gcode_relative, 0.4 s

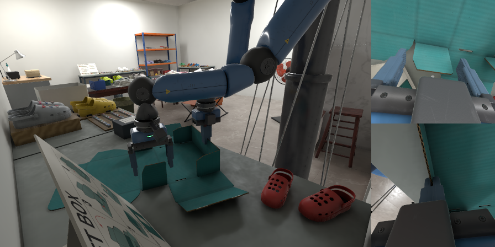R 380 35 74, 0 0 -100, 100 1 0, 2. L 601 142 78, -1 0 -100, -100 -1 1, 94. Base. Camera 654 641 387, -29 -89 -34, -95 32 -4

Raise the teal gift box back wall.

T1 G91 G1 X0.0 Y0.0 Z0.0 A0.0 B0.0 C0.0 S0.5
T2 G91 G1 X-25.7 Y1.4 Z5.7 A0.0 B0.2 C0.0 S94.0
